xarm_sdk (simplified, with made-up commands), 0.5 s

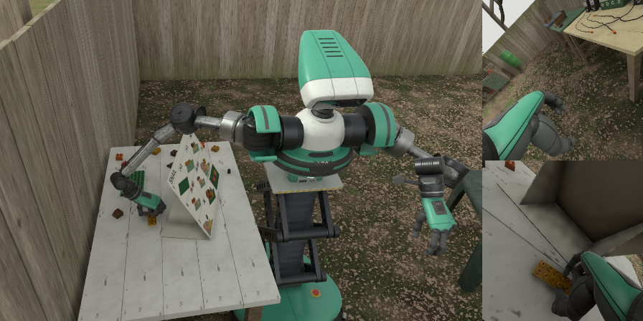R -33 -600 4, 1 -1 -100, -4 100 -1, 16, tips 17 25 107, 17 67 108, 6 45 64, -10 42 57, -22 42 52. L 462 192 265, 0 0 -100, -100 0 0, 53, tips 15 -13 124, 24 -81 126, 6 -81 125, -10 -40 66, -21 -39 60. Base. Camera 1074 -493 1001, -81 18 -55, 18 98 5
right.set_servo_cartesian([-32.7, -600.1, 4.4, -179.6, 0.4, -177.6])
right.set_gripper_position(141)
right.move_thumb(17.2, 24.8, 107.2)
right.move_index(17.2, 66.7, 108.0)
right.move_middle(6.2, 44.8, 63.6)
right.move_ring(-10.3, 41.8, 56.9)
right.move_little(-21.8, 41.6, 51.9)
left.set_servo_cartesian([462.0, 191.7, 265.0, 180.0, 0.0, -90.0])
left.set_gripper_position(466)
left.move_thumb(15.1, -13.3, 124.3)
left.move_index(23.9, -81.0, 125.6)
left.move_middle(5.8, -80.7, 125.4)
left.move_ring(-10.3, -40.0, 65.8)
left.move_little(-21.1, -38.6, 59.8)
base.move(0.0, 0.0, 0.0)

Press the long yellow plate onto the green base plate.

right.set_servo_cartesian([-4.7, -600.4, 61.9, -179.5, 0.4, -180.2])
right.set_gripper_position(7)
right.move_thumb(17.2, 32.8, 104.0)
right.move_index(18.5, 56.9, 103.8)
right.move_middle(6.2, 44.8, 63.5)
right.move_ring(-10.5, 41.9, 56.3)
right.move_little(-21.4, 41.5, 52.0)
left.set_servo_cartesian([462.0, 191.8, 265.0, 180.0, 0.0, -90.0])
left.set_gripper_position(465)
left.move_thumb(14.8, -13.1, 124.3)
left.move_index(23.9, -81.2, 125.6)
left.move_middle(5.8, -80.5, 125.3)
left.move_ring(-10.3, -40.1, 65.6)
left.move_little(-20.8, -38.6, 59.7)
base.move(0.0, -0.1, 0.0)
